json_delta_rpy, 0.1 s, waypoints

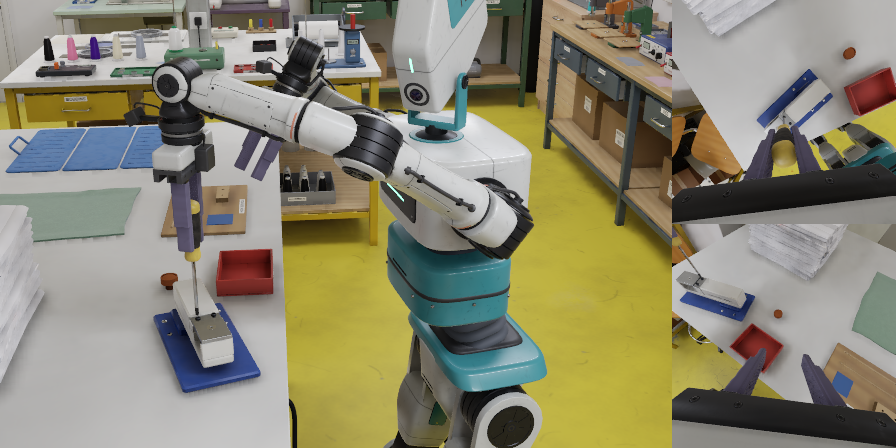R 389 -216 201, 52 16 -84, 29 -96 0, 66. L 549 162 226, 1 0 -100, -49 -87 0, 29. Base. Camera 646 1449 791, -23 -89 -39, -97 26 -1

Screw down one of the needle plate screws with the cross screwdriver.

{"right": {"position": {"x": 0.4, "y": 0.6, "z": -0.2}, "rotation": {"roll": 0.0, "pitch": -0.2, "yaw": 0.7}}, "left": {"position": {"x": 0.1, "y": 0.1, "z": 0.1}, "rotation": {"roll": -0.4, "pitch": 0.2, "yaw": 28.5}, "grip": 0.08}}
